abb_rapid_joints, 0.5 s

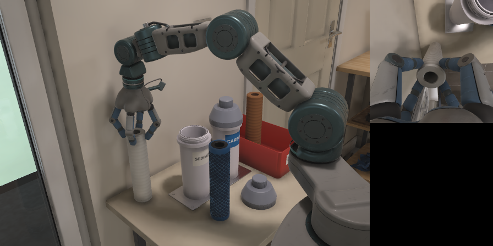R joints 48 -56 41 67 4 66 -114, 677 -68 242, 10 -1 -99, -47 88 -6, 52, tips 0 -35 156, 35 0 157, 0 35 157, -36 0 157. Torso joints 593. Camera 6 592 716, 53 -73 -43, -82 -57 -5
MoveAbsJ [48.5,-56.1,41.4,66.9,3.6,66.0,-114.1], vmax, fine, tool0;
g_MoveTo 51.9;
Set_thumb [0.0,-35.4,156.0];
Set_index [35.0,0.0,156.7];
Set_middle [0.0,35.5,156.7];
Set_ring [-36.0,0.0,156.6];
Set_torso [593.3];

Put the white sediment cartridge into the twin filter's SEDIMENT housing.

MoveAbsJ [44.5,-50.9,35.0,61.8,6.3,77.4,-118.1], vmax, fine, tool0;
g_MoveTo 36.9;
Set_thumb [0.0,-11.9,146.2];
Set_index [-2.6,0.0,136.9];
Set_middle [0.0,-2.5,136.7];
Set_ring [1.6,0.0,137.7];
